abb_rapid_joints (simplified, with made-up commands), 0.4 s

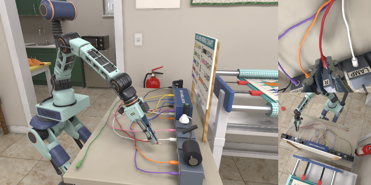R joints 31 40 16 81 6 34 -32, 704 -186 79, 49 6 -87, -13 99 0, 11. Torso joints 233. Base. Camera 918 -838 548, -37 86 -35, 92 39 0
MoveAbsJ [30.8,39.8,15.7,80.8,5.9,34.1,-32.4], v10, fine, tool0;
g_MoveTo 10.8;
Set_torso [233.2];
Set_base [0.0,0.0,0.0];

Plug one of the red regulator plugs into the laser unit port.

MoveAbsJ [30.5,48.4,18.6,71.0,4.6,37.3,-39.2], v150, fine, tool0;
g_MoveTo 0.1;
Set_base [0.2,0.1,0.0];
